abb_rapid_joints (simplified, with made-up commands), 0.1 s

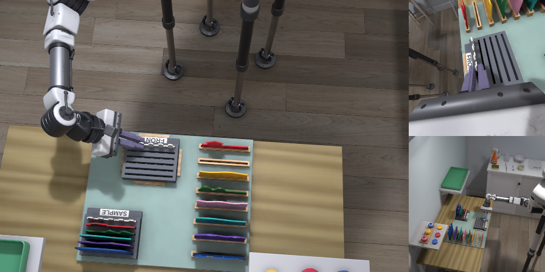R joints 55 54 -86 101 -80 89 -75, 643 136 58, -37 63 -68, 87 49 -1, 8. Torso joints 661. Base. Camera 849 481 1234, -26 -17 -95, -55 84 0
MoveAbsJ [55.1,53.7,-85.8,100.8,-79.6,88.6,-74.7], v10, fine, tool0;
g_MoveTo 8.1;
Set_torso [660.6];
Set_base [0.0,0.0,0.0];

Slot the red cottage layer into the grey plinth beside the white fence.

MoveAbsJ [54.9,54.0,-84.1,101.5,-79.0,89.9,-73.5], v80, fine, tool0;
g_MoveTo 22.1;
Set_base [0.0,0.1,0.0];
